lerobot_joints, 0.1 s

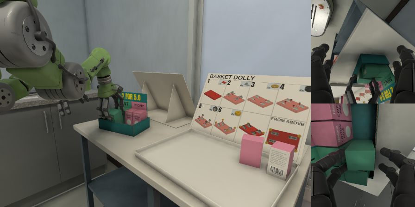R joints -46 0 47 61 134 117 -13, 452 145 90, 23 7 -97, -92 -30 -24, 67, tips 18 -42 147, 18 41 147, -18 41 147, -18 -42 147. L joints 40 -31 30 123 144 145 -56, 337 301 115, 33 -17 -93, 82 55 19, 126, tips 19 74 147, 18 -74 146, -18 -74 146, -18 74 147. Torso joints 746. Base. Camera 51 -587 320, 66 72 -23, 73 -68 -1
{"right_j1.pos": -45.9, "right_j2.pos": 0.2, "right_j3.pos": 47.1, "right_j4.pos": 60.5, "right_j5.pos": 134.1, "right_j6.pos": 117.2, "right_j7.pos": -12.7, "right_grip.pos": 53, "right_thumb_x.pos": 18.4, "right_thumb_y.pos": -42.0, "right_thumb_z.pos": 146.6, "right_index_x.pos": 18.4, "right_index_y.pos": 41.1, "right_index_z.pos": 146.6, "right_middle_x.pos": -18.4, "right_middle_y.pos": 41.1, "right_middle_z.pos": 146.7, "right_ring_x.pos": -18.4, "right_ring_y.pos": -41.6, "right_ring_z.pos": 146.5, "left_j1.pos": 40.2, "left_j2.pos": -30.5, "left_j3.pos": 29.5, "left_j4.pos": 122.8, "left_j5.pos": 143.7, "left_j6.pos": 145.5, "left_j7.pos": -56.5, "left_grip.pos": 100, "left_thumb_x.pos": 18.6, "left_thumb_y.pos": 74.2, "left_thumb_z.pos": 146.7, "left_index_x.pos": 18.4, "left_index_y.pos": -74.3, "left_index_z.pos": 146.1, "left_middle_x.pos": -18.4, "left_middle_y.pos": -74.3, "left_middle_z.pos": 146.4, "left_ring_x.pos": -18.4, "left_ring_y.pos": 74.4, "left_ring_z.pos": 146.9, "t1.pos": 745.7, "forward.pos": 0.0, "left.pos": 0.0, "turn_left.pos": 0.0}

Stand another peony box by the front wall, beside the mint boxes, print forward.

{"right_j1.pos": -46.1, "right_j2.pos": -0.7, "right_j3.pos": 49.6, "right_j4.pos": 60.9, "right_j5.pos": 132.1, "right_j6.pos": 120.6, "right_j7.pos": -14.6, "right_grip.pos": 55, "right_thumb_x.pos": 18.4, "right_thumb_y.pos": -41.9, "right_thumb_z.pos": 146.5, "right_index_x.pos": 18.4, "right_index_y.pos": 42.2, "right_index_z.pos": 146.6, "right_middle_x.pos": -18.4, "right_middle_y.pos": 42.1, "right_middle_z.pos": 146.7, "right_ring_x.pos": -18.4, "right_ring_y.pos": -42.7, "right_ring_z.pos": 146.5, "left_j1.pos": 40.2, "left_j2.pos": -30.6, "left_j3.pos": 29.5, "left_j4.pos": 122.8, "left_j5.pos": 143.7, "left_j6.pos": 145.5, "left_j7.pos": -56.5, "left_grip.pos": 100, "left_thumb_x.pos": 17.9, "left_thumb_y.pos": 74.6, "left_thumb_z.pos": 146.0, "left_index_x.pos": 18.4, "left_index_y.pos": -74.8, "left_index_z.pos": 146.8, "left_middle_x.pos": -18.4, "left_middle_y.pos": -74.4, "left_middle_z.pos": 146.4, "left_ring_x.pos": -18.4, "left_ring_y.pos": 74.5, "left_ring_z.pos": 146.8, "t1.pos": 745.7, "forward.pos": 0.0, "left.pos": 0.0, "turn_left.pos": 0.0}
